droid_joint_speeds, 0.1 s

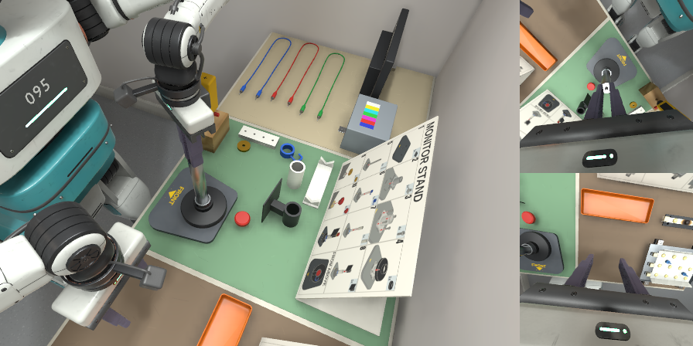R joints 118 49 -112 121 -75 81 -109, 379 -200 177, 1 0 -100, -8 -100 0, 62. L joints 108 29 -89 113 108 -93 -39, 362 80 233, 0 0 -100, -83 56 0, 15. Torso joints 361. Base. Camera 607 -271 770, -16 55 -82, 94 33 4

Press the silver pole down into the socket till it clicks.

[0.00, 0.00, 0.00, 0.01, -0.01, 0.00, 0.01, 0.52, 0.04, -0.03, 0.04, -0.02, 0.04, -0.07, -0.02, 1.00, 0.002, 0.000, 0.000, 0.00]
